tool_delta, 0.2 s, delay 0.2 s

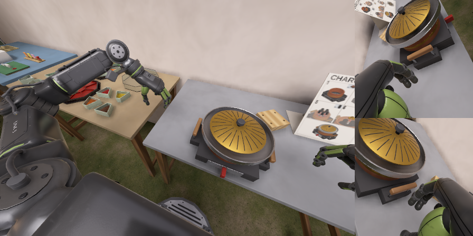R 413 333 101, -1 100 1, -25 -1 97, 43, tips 15 18 124, 24 76 126, 7 75 125, -10 40 66, -21 39 60. L -91 339 389, 1 100 1, -99 0 14, 63, tips 15 -8 124, 24 -86 125, 6 -86 125, -10 -40 66, -22 -39 60. Base. Head 23 48. Camera 514, 0 74 67, 100 0 0

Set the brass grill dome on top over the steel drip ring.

R479463507500499500499t500499500i500501500m500500500r500500499l501500500 L500500500500500500501t500500500i500500500m500500500r500500500l500500500 B500500500 E499500
